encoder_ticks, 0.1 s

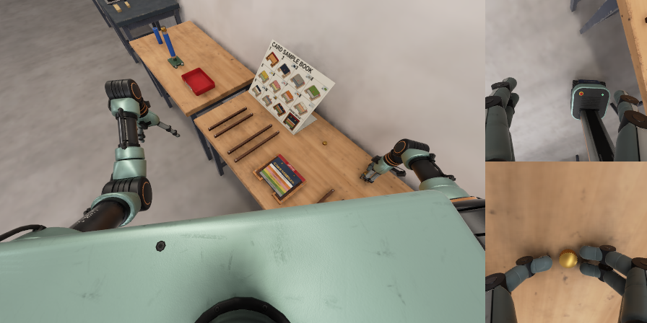R joints -3 54 58 60 -69 -162, 339 -649 862, 1 1 -100, -71 71 0, 32, tips 0 -25 129, 12 24 131, -12 24 131. L joints 31 10 81 9 -112 88, 566 304 1021, 0 0 -100, 0 -100 0, 126, tips 0 75 145, 12 -74 147, -12 -74 147. Torso joints 869. Base. Camera 116 -9 1609, 44 -5 -90, -12 -99 0
2010,2658,2713,2730,1268,203,32,0,-25,129,12,24,131,-12,24,131,2406,2158,2967,2150,770,3053,126,0,75,145,12,-74,147,-12,-74,147,869,0,0,2048

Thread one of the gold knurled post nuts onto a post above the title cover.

2017,2650,2706,2718,1269,201,33,0,-25,129,12,24,131,-12,24,131,2406,2158,2967,2149,770,3053,126,0,75,145,12,-74,147,-12,-74,147,869,0,0,2048
